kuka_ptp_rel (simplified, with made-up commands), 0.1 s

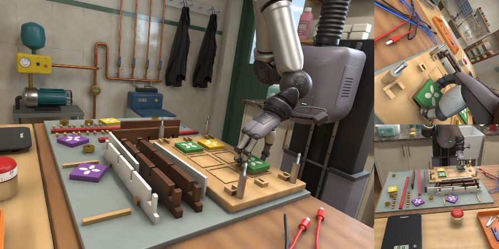R joints 145 -10 51 130 80 48 -47, 346 66 53, -2 -9 -100, 100 2 -2, 52, tips 14 8 104, 18 73 106, 3 72 106, -9 34 55. Torso joints 755. Base. Camera 786 424 261, -55 -80 -25, -84 54 12

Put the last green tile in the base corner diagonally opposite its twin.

PTP_REL {A1 -0.27, A2 -0.73, A3 0.07, A4 -0.42, A5 0.24, A6 0.37, A7 -0.01}
GRIP(37.1)
